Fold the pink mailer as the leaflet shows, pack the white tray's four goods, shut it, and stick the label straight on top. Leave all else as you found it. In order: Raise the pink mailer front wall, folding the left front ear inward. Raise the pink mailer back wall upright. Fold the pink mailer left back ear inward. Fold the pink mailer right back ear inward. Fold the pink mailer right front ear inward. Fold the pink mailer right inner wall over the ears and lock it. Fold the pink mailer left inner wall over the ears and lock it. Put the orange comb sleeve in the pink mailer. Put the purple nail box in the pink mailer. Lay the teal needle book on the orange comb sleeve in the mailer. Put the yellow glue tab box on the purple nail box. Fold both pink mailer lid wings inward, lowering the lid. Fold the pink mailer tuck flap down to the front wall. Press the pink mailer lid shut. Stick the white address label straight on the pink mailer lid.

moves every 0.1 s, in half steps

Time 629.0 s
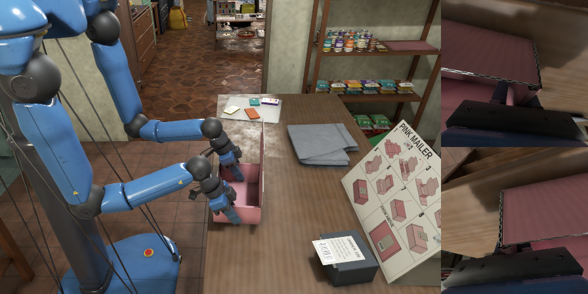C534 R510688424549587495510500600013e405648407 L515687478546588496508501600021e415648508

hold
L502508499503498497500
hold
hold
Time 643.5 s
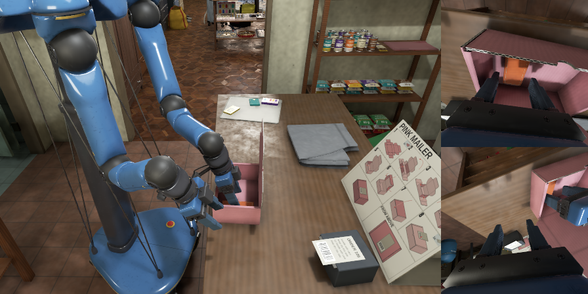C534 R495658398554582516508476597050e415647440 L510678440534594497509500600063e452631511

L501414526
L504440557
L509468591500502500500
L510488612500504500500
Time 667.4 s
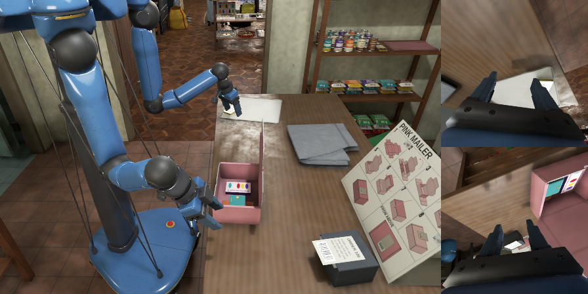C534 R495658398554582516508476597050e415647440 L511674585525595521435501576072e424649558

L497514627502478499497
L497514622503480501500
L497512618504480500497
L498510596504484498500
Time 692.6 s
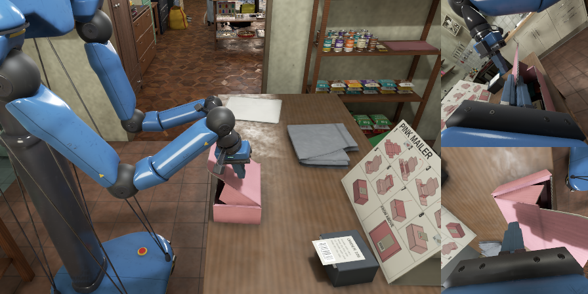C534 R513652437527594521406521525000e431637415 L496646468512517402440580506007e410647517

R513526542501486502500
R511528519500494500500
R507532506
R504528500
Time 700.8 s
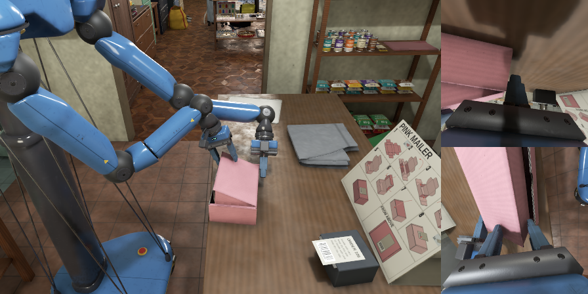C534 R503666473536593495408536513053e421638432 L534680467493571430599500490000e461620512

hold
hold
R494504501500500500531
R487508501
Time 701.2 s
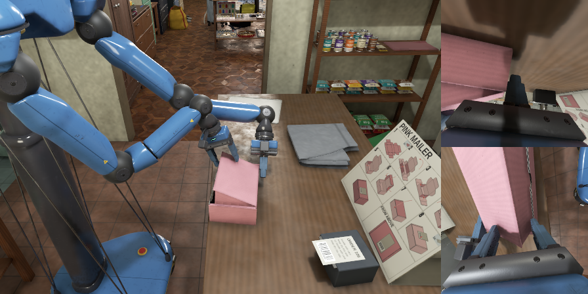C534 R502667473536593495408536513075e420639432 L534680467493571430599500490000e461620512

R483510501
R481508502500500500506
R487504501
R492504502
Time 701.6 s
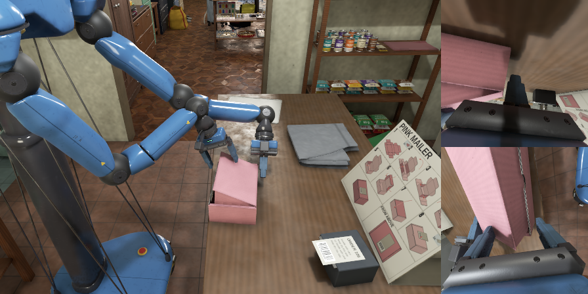C534 R499668473536593495408536513088e418640431 L534680467493571430600500490000e461620512

R492522502
R488542503
R492546502
R496536500
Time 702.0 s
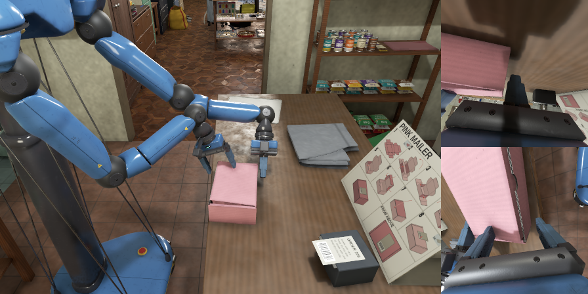C534 R497676473536593495408537513088e415641430 L534680467493571430600500490000e461620512

R498522501
hold
hold
R492470488516512506500 L509468516505516497500
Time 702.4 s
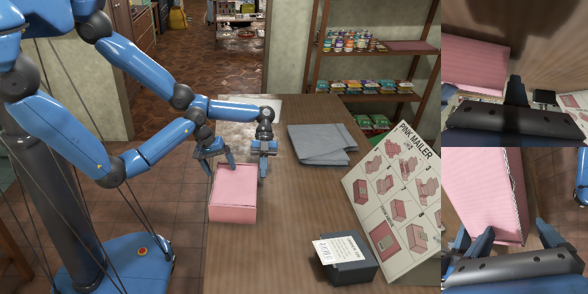C534 R497677473536593495408537513088e414642429 L534680466493571430600500490000e461620512

R489442472534524513500 L520434528513534494522
R497438451544532515500 L521408521517546490500
R507450433551538516460 L512400503519550489500
R521466416556544516460 L507414490516542492500
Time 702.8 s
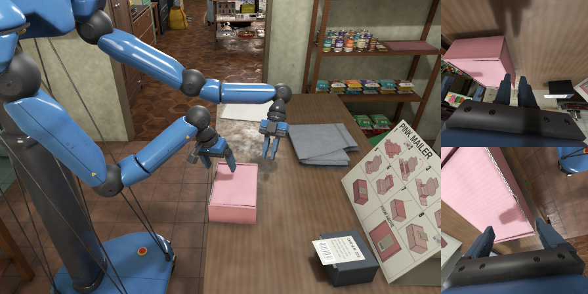C534 R498665461527594522413514548088e415643422 L538660470476580445590497456022e472606510

R532480402558548515460 L502438486511530495500
R536484397561550514500 L498466492505516497500
R539482398563552513460
R541484398563552513474
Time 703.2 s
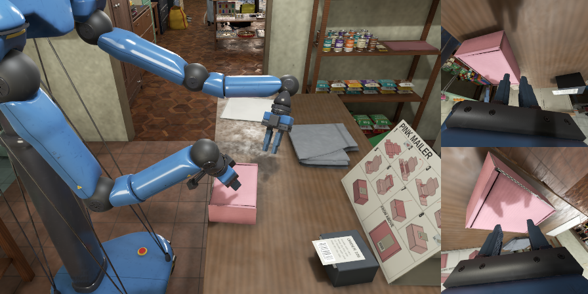C534 R506661438531579552439474575048e414645409 L538654469472583451585497447022e475599506

R543482397562554511500
R544480394564554510500
R543480392565554508500
R543480392564556506500
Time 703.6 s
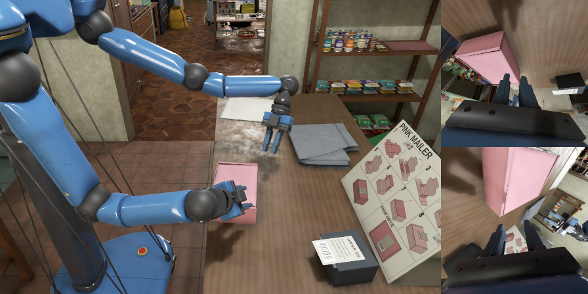C534 R516657414552551568474433570040e412645400 L538654469472583451585497447022e475599506

R544480394564556506500
R544478394565554503500
R545478391566552500500
R541480393565550497500
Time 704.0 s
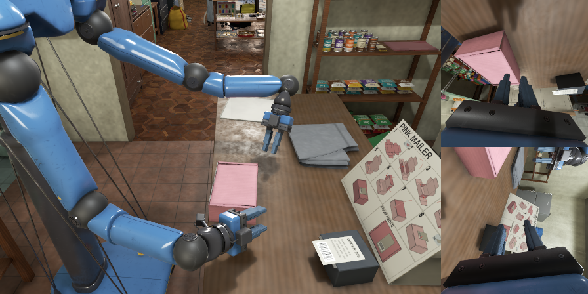C534 R526652390578519560498406533040e411644395 L538654469472583451585497447022e475599506

R537482399560546497500
R528486421547536496500
R520490447533526496500
R511496475518514496500
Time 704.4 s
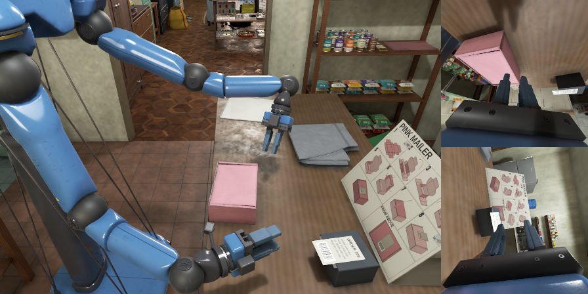C534 R531650375590501543500400502040e411644392 L538654469472583451585497447022e475599506

R504498494
hold
hold
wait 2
R499498503
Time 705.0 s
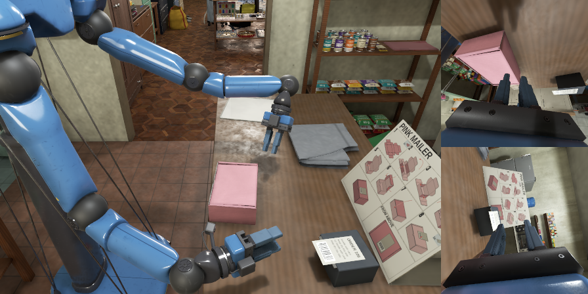C534 R532650374591499541499400500040e411644392 L538654469472583451585497447022e475599506

hold
hold
hold
B500498502
B499492507
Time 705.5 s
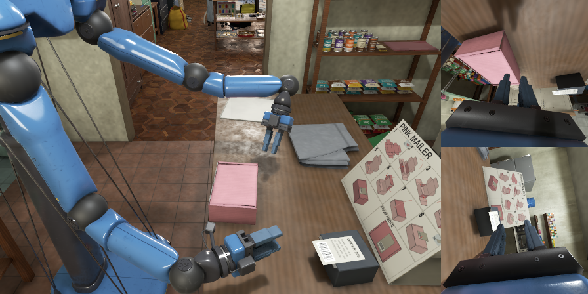C534 R532650374591499542499400500040e411644392 L538654469472583451585497447022e475599506

B497483514
B496475521
R497500495 L497498493 B495467528
B494460533
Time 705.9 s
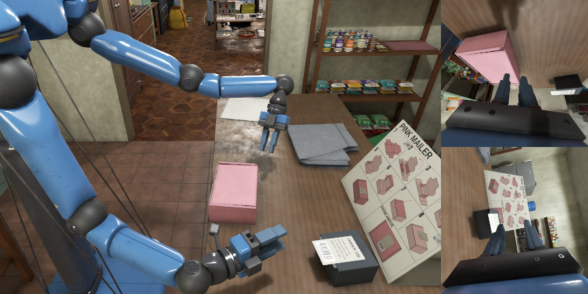C534 R535649375588500547499400500040e413644385 L535654470475583449588497453022e470599503

B494455538
B494451542
B494448545
B493447546
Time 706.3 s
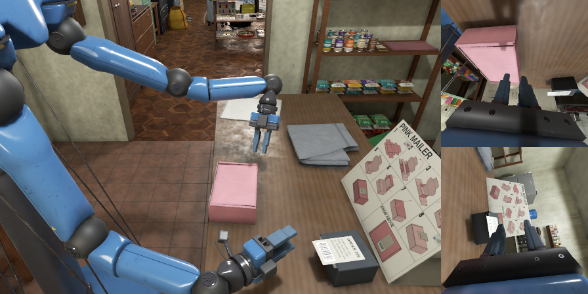C534 R541650375581499558499400500040e419644369 L529654469482583447593497464022e460599493

B494447546
B494448544
B494451542
B494456539
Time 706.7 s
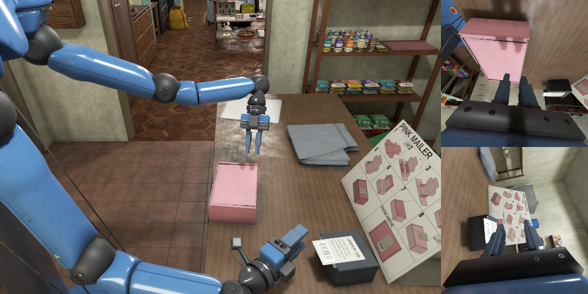C534 R547650376573499569500400499040e427644354 L523654467489583445597497477022e451599483

B495461535
B495467529
B496474522
B497482515
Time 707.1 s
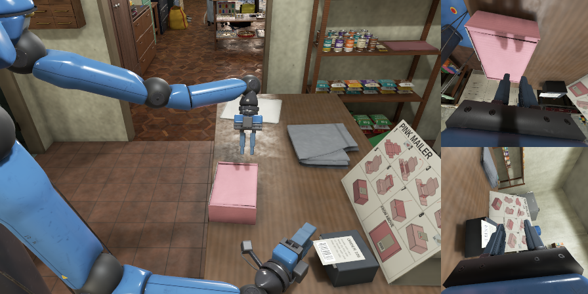C534 R552650377566499575500400499040e434644345 L519654466495583444599497486022e446599475

B499491508
hold
hold
hold
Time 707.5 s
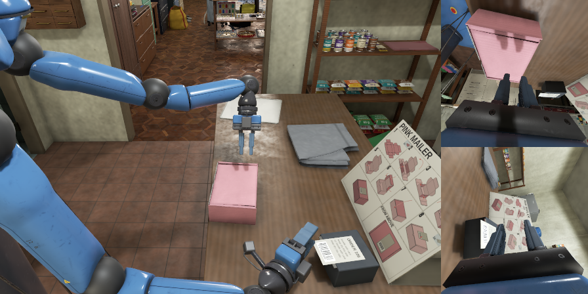C534 R552650378565499576500400500040e435644343 L518654466495583444599497488022e445599474

hold
hold
hold
hold
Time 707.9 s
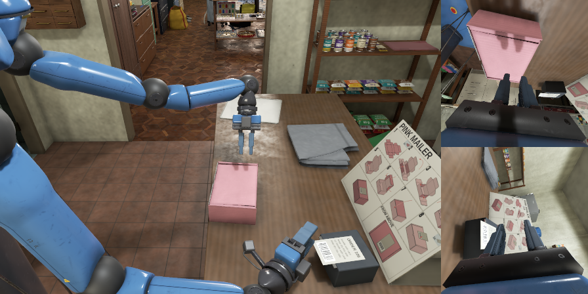C534 R552650378565499576500400500040e435644343 L518654466495583444599497488022e445599474

hold
hold
R499528503
R499560503
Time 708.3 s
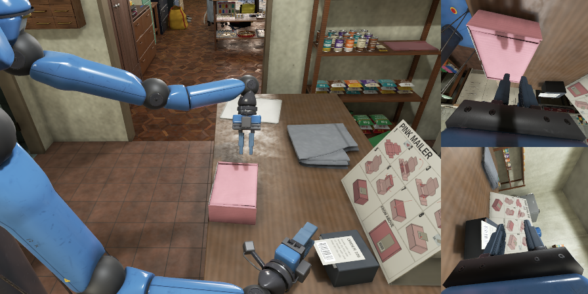C534 R552652378565500576500400500040e435644343 L518654466495583444599497488022e445599474

R499578503
R499582503
R499568503498500501500
R499550503
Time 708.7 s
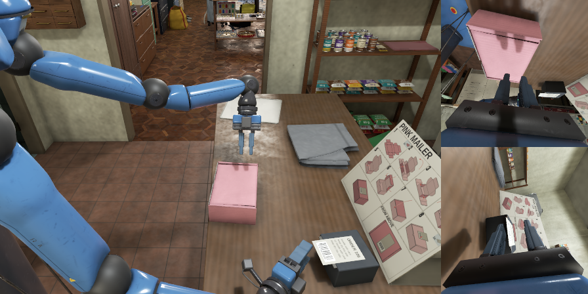C534 R552669379565500576500400500040e439643343 L518654466495583444599497488022e445599474

R501526502
hold
hold
hold
hold
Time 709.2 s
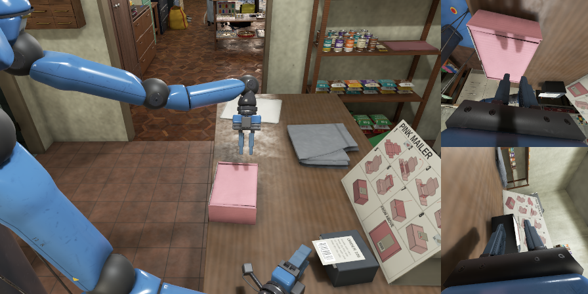C534 R552672379565500576500400500040e441642343 L518654466495583444599497488022e445599474

hold
hold
hold
R499500498
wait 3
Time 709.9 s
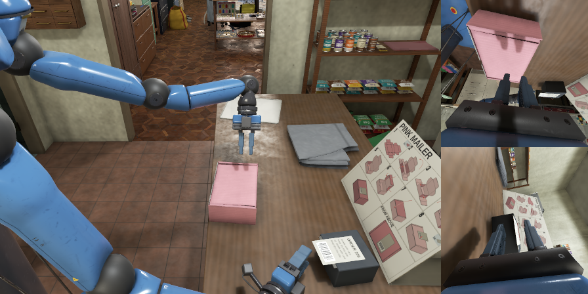C534 R552672379565500576500400500040e441642343 L518654466495583444599497488022e445599474

R522500505
R544500509
R548500509
R540502506
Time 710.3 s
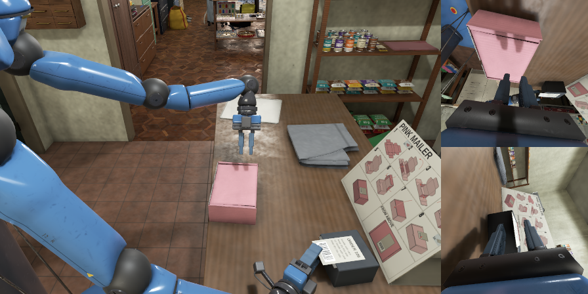C534 R561673380565500576500400500040e450637343 L518654466495583444599497488022e445599474

R523500503
R507498501
hold
R498498501500500500460
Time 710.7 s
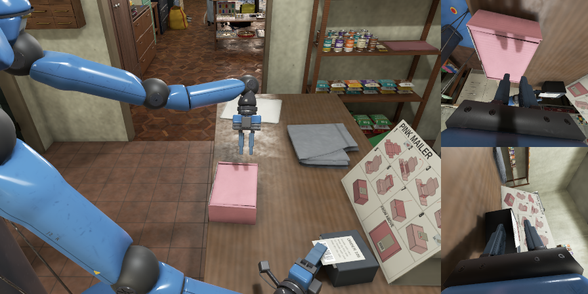C534 R563673381565500576500400500040e454635343 L518654466495583444599497488022e445599474

hold
hold
hold
hold
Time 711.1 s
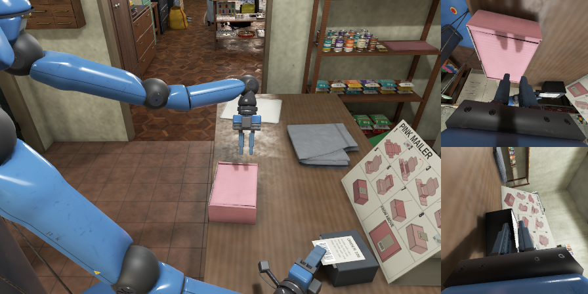C534 R563673381565500576500400500012e454635343 L518654466495583444599497488022e445599474

hold
hold
hold
R499496498501500502500
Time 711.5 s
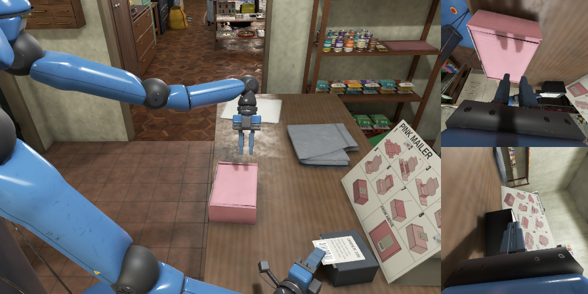C534 R563673381565500576500400500000e454635343 L518654466495583444599497488022e445599474

R497484499501500506500
R496470500498500510500
R493462499499500512500
R495458498500500513500
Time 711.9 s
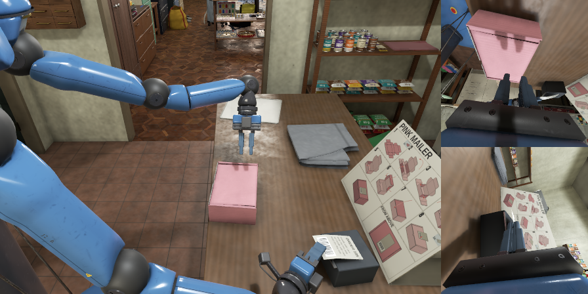C534 R562666381565506576508400501000e449638343 L518654466495583444599497488022e445599474

R494448501498500519500
R491440504496500524500
R482440519498502525500
R470448540500504520500
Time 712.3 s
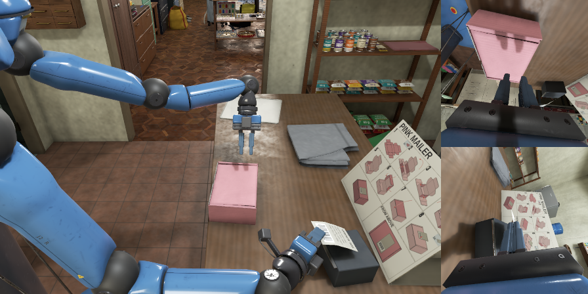C534 R559654384563519575525403503000e443641344 L518654466495583444599497488022e445599474

R458464561500506513500
R450478578501506506500
R444484585502508504500
R442488584502508504500
